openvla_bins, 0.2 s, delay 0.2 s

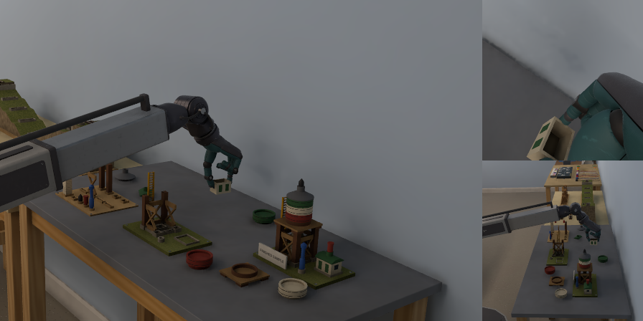R -49 52 1923, -6 96 29, 84 -11 53, 19, tips 15 17 122, 15 71 123, 7 32 71, -8 28 66, -17 31 57. Base. Camera 678, 5 -96 -28

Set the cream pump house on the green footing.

123 127 108 126 156 137 12 128 128 128 128 128 128 128 128 128 128 128 128 128 128 128 128 128 128
